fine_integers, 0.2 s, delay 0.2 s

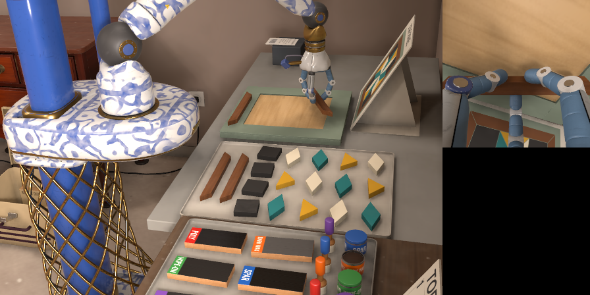R 495 377 869, 1 0 -100, 11 99 0, 29, tips 0 -22 146, 19 10 146, -22 12 147. Base. Camera 718 -1303 1594, -27 84 -46, 96 27 -7
49494,37657,86881,1777,31304,52,2895,0,-2151,14593,1867,1017,14575,-2165,1183,14736,0,0,0

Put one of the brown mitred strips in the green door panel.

49373,36638,85763,5941,30779,31,1388,0,-1929,14505,1567,1217,14476,-1365,683,14336,0,-7,0
